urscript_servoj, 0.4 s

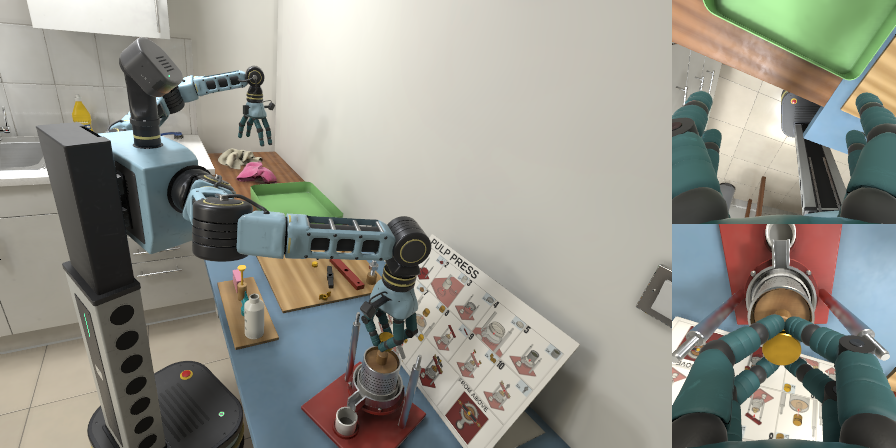R joints 65 126 -73 85 -75 88 54, 166 -688 988, 0 1 -100, 6 100 1, 0, tips 20 -7 130, 19 8 129, -19 6 131, -19 -11 130. L joints 120 32 -101 69 -68 104 -53, 536 198 1132, 0 0 -100, 0 -100 0, 112, tips 19 66 131, 19 -66 131, -19 -66 131, -19 66 131. Torso joints 660. Base. Camera -354 -947 1508, 70 56 -45, 66 -75 10
servoj([1.1329, 2.2013, -1.2753, 1.4783, -1.3069, 1.5312, 0.9370]) # right
rq_move(255) # right
set_thumb([0.020, -0.007, 0.130]) # right
set_index([0.019, 0.008, 0.129]) # right
set_middle([-0.019, 0.006, 0.131]) # right
set_ring([-0.019, -0.011, 0.130]) # right
servoj([2.0971, 0.5532, -1.7597, 1.1994, -1.1860, 1.8191, -0.9190]) # left
rq_move(0) # left
set_thumb([0.019, 0.066, 0.131]) # left
set_index([0.019, -0.066, 0.131]) # left
set_middle([-0.019, -0.066, 0.131]) # left
set_ring([-0.019, 0.066, 0.131]) # left
set_torso([0.660])
set_base([0.000, 0.000, 0.0000])

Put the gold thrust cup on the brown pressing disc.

servoj([1.1370, 2.2016, -1.3127, 1.4825, -1.3148, 1.4959, 0.9368]) # right
set_thumb([0.018, 0.004, 0.125]) # right
set_index([0.019, -0.007, 0.122]) # right
set_middle([-0.019, -0.013, 0.121]) # right
set_ring([-0.019, 0.005, 0.123]) # right
servoj([2.0975, 0.5539, -1.7599, 1.2009, -1.1863, 1.8191, -0.9184]) # left
